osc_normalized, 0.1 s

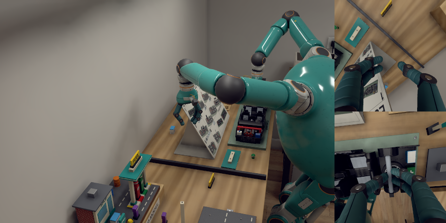R 342 -210 884, 0 1 -100, 22 -98 -1, 5, tips 0 -12 145, 12 9 146, -12 10 146. L 430 355 1012, -1 0 -100, 61 79 0, 32, tips 0 25 146, 12 -24 146, -12 -24 147. Base. Camera -209 1403 1688, 51 -73 -46, -83 -55 -6

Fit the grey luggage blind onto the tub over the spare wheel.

[0.000, 0.000, -0.013, 0.000, 0.000, 0.000, 1.00, 0.000, 0.012, -0.007, 0.000, -0.011, -0.008, 0.000, -0.013, -0.007, 0.000, 0.000, 0.000, 0.000, 0.000, 0.000, 0.48, 0.000, 0.000, 0.000, 0.000, 0.000, 0.000, 0.000, 0.000, 0.000, 0.000, 0.000, 0.000]
